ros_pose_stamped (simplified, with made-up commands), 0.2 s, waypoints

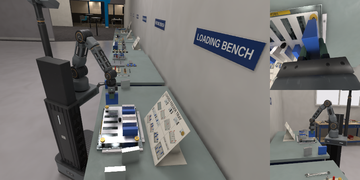R 35 -341 163, 1 0 -100, 83 55 1, 25. Base. Camera -832 -908 779, 81 34 -47, 41 -91 4
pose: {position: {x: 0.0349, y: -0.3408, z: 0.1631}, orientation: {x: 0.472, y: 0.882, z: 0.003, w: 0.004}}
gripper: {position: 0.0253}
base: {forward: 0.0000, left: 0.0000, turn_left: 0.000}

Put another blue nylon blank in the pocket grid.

pose: {position: {x: -0.0031, y: -0.3594, z: 0.1484}, orientation: {x: 0.494, y: 0.870, z: 0.001, w: 0.001}}
gripper: {position: 0.0003}
